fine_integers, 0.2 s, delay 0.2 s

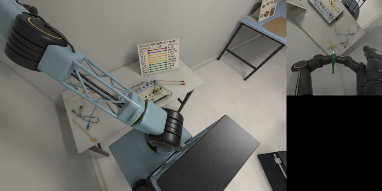R 815 225 560, -20 -13 -97, -62 79 2, 7, tips 0 -18 157, 30 96 176, 0 12 160, -30 95 176. Base. Head -37 58. Camera -5 162 970, 43 -32 -85, -60 -80 0
81459,22462,56029,9554,-27498,818,707,0,-1801,15718,3034,9608,17608,0,1236,16018,-3034,9458,17591,0,0,0,-6461,10089

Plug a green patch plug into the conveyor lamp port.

81461,22463,56039,9556,-27502,816,0,0,-1112,15343,3034,9574,17625,0,210,15472,-3034,9412,17638,-3,0,4,-6455,10090
